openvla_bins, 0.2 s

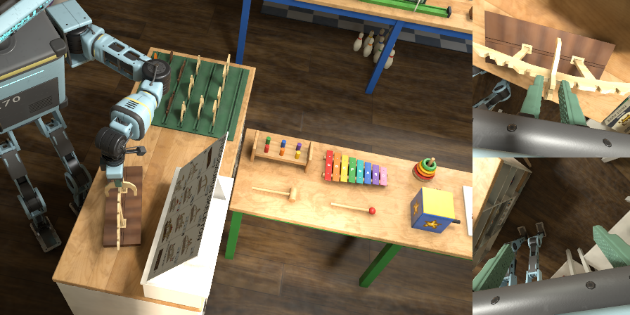R -789 122 1297, -9 58 81, -79 45 -42, 110. L -385 73 1598, -9 57 82, 10 82 -56, 22. Base. Camera 1567, 9 -58 -81

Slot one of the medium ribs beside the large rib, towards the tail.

128 128 128 128 128 128 255 129 124 122 128 128 128 52 128 128 128
